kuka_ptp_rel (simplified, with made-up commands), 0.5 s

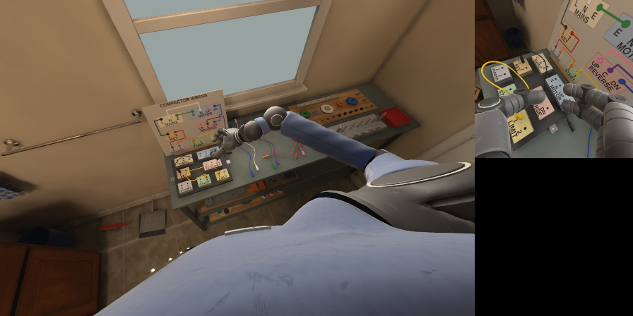R joints 20 47 -38 127 -53 -34 152, 630 -85 1030, 43 56 -70, 84 -54 8, 27, tips 0 -26 159, 15 24 160, -15 24 160. Torso joints 933. Base. Head -19 58. Camera 120 -32 1733, 49 -17 -85, -33 -94 0

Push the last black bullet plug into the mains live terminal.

PTP_REL {A1 16.78, A2 -3.74, A3 -8.62, A4 -3.91, A5 -25.34, A6 0.64, A7 12.02}
GRIP(27.6)
